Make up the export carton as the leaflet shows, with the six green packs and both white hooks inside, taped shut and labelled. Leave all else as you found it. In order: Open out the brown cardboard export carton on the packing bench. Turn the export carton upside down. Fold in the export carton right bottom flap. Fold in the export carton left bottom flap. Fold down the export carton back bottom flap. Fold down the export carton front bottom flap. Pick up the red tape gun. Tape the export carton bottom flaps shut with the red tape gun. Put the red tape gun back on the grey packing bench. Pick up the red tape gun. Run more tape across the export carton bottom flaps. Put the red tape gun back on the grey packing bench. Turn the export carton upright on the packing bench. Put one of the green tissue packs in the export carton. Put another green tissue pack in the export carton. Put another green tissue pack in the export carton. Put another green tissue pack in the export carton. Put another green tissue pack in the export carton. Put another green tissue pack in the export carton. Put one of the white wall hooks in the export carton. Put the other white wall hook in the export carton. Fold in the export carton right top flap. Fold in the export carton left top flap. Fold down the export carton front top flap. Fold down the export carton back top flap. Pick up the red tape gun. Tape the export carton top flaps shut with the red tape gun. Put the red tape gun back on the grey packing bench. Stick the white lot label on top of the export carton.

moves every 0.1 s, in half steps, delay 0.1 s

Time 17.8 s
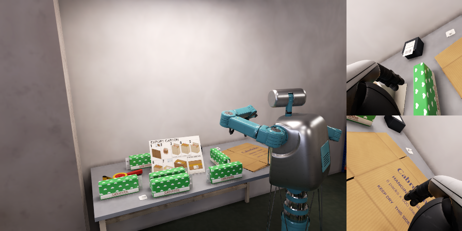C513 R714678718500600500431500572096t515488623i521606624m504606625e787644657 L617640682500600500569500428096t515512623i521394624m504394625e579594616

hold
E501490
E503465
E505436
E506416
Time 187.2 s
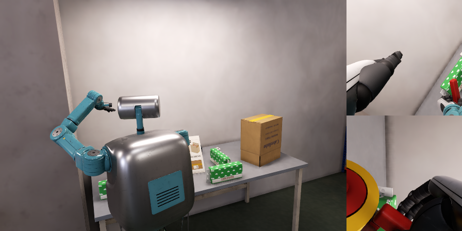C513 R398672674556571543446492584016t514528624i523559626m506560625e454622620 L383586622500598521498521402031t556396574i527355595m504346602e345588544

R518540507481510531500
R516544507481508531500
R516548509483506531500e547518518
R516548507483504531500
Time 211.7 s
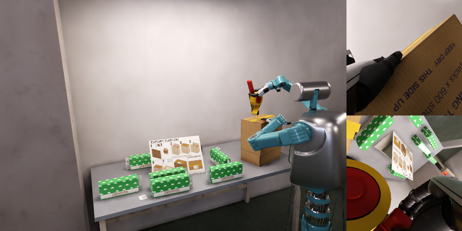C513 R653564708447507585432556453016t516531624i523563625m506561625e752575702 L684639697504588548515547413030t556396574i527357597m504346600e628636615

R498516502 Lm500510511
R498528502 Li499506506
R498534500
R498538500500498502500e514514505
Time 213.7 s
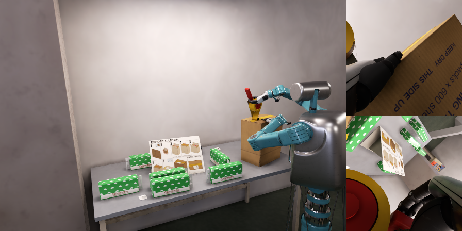C513 R650578706445508583425540447016t511531624i524561625m508563625e755585705 L684639697503588548515547413029t556396574i527357598m504346602e628635615

R477506490498500504500t504524491m498488495 Lm500511510
R475504488 Li499503503
R475504486500500502500
R477502486t506524492 Lm500512511
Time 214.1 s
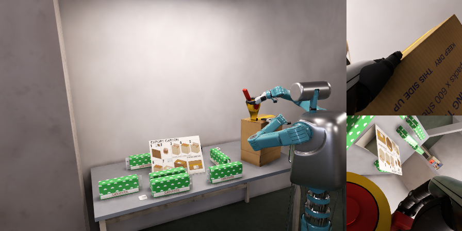C513 R645579704445508583425538447016t510531624i524560625m507564625e750585705 L684639697503588548515547413030t556396574i527357597m504346601e628635615

R479502486
R483502488t508524491i498488495 Lm500512512
R489502493
R494502497
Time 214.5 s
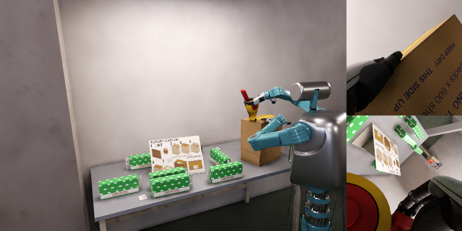C513 R641579701445507583424538447016t510531624i524559625m507564625e745584705 L684639697503588548515547413030t556396574i527357597m505346601e628635615

Rt509525491m499487494
Lm499513513
R500500502498500502500
hold
Rt510526490m498487494
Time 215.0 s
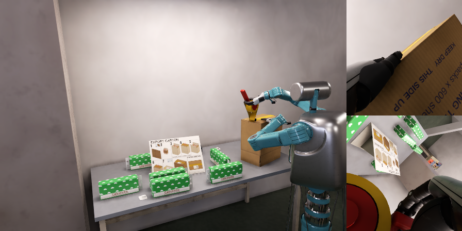C513 R640579700445508583424537446016t510531624i524559625m508563625e744584705 L684639697503588548515547413030t556396574i527357597m504346601e628635615

R498502502t511529489i497487495m498486493
R496500502498500504500m498485493 Li498503503
R494500503495500506500t512529489
R492500503495500508500
R490502501
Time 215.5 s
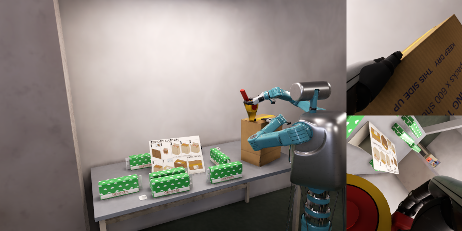C513 R640579701445508583423535446016t510531624i523559625m508563625e744585705 L684639697503588548515547413030t556396574i526357597m504346601e628635615

R488502499495498506500 Lm500514513
R490500497t514529488 Li499502503
R494500499498500504500
hold
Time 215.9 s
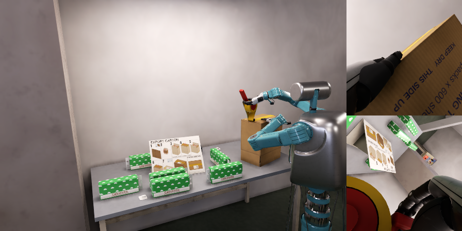C513 R638579700444508583423532445015t510531624i523559625m508563625e743585705 L684639697503588548515547413030t556396574i526357597m504346601e628635615

Rt515530488 Li499502501m500514513
Li499502502
Li500502501
R498502500t516529488 Li500502502m500514514
R496504500500500498500t516523492i499490497m498488495
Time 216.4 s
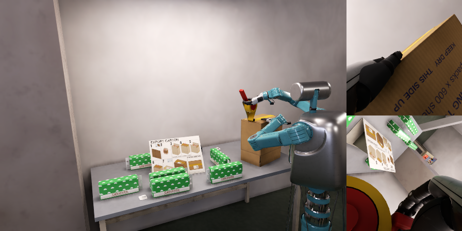C513 R638579700444508583423531445016t510531624i523559625m508564625e742586705 L684639697503588548515547413030t556396574i527357597m504346602e628635615

R492506497505500494500t513518495i499493498m498490496 Li499503503
R486512495509502487500t511515496i499494498m498491497
R479518490514502479500t510513497i499495498m498492497 Lm499513513
R475522486516502475500t509511498i499496499m499494498 Li499502502
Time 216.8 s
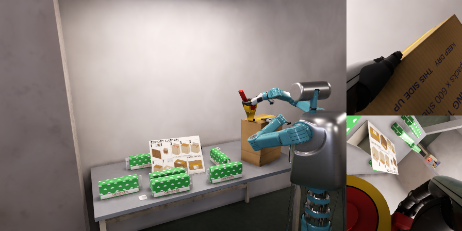C513 R636580699445507583424538447017t511530624i524559625m507564625e740584704 L684639697503588548515547413029t556396574i527357597m505346602e628635615

R473522486518500474500t508510498i499497499e458470480 Lm499514513
R473524486519500472500t507510498m499495498
R473526486519502472500t506509498i500497499 Li499502503
R475528484519502472500
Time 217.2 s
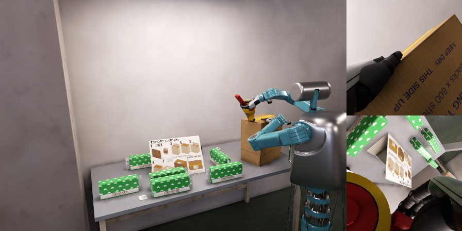C513 R631585696447507585434560454018t513529625i523560625m507564625e731578700 L684639697503588548515547413029t556396574i527357597m505346602e628636615

R475530484521500472500t505508498
R477530486519500472500i499497499m500496498
R479528488516500473500
R483522490514500479500
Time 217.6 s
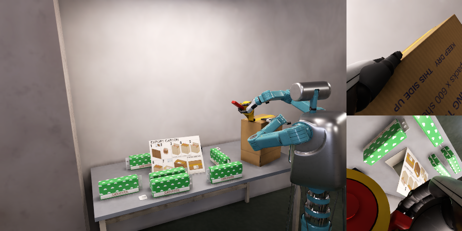C513 R625591692449505586449579465018t514529625i524561626m506564625e720574694 L684639697503588548515547413029t556396574i527357597m504346602e628635615

R489516493509500487500m500495499
R494506495505500492500t503507499
R498502500 Lm499514513
hold
